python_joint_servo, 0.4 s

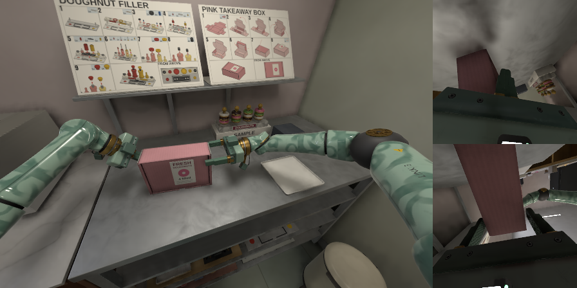R joints 98 48 -109 82 -2 58 -131, 585 -120 131, 12 99 -8, -99 12 0, 88. L joints 82 22 -56 60 118 -90 113, 667 91 85, 13 -64 -76, 82 -37 45, 0. Torso joints 246. Base. Head -18 35. Camera 190 -27 457, 78 -25 -57, -31 -95 0
right.servo_j([1.711, 0.831, -1.910, 1.430, -0.030, 1.014, -2.285])
right.gripper.move(0.088)
left.servo_j([1.430, 0.392, -0.972, 1.050, 2.056, -1.571, 1.967])
left.gripper.move(0.000)
torso.move(0.246)
base.move(0.000, 0.000, 0.000)
head.move(-0.315, 0.612)

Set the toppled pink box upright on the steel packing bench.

right.servo_j([1.710, 0.832, -1.908, 1.428, -0.034, 1.016, -2.290])
right.gripper.move(0.080)
